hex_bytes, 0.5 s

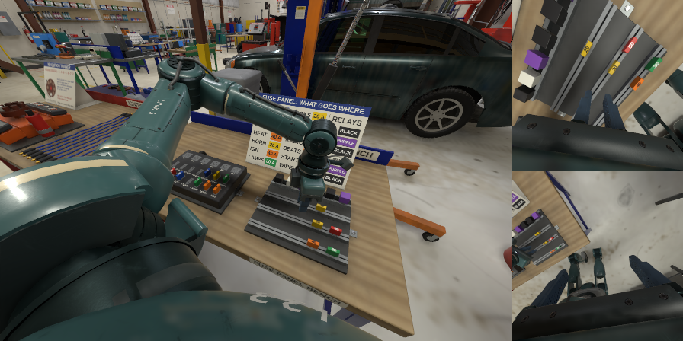R 395 44 44, 0 100 0, 73 0 -68, 110. L 130 385 316, 0 100 0, -8 0 -100, 22. Base. Head 43 40. Camera 484, 0 64 77, 100 0 0

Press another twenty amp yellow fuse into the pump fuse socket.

800800800800800800000A218EA9477F5810BDBCD3800800800800800
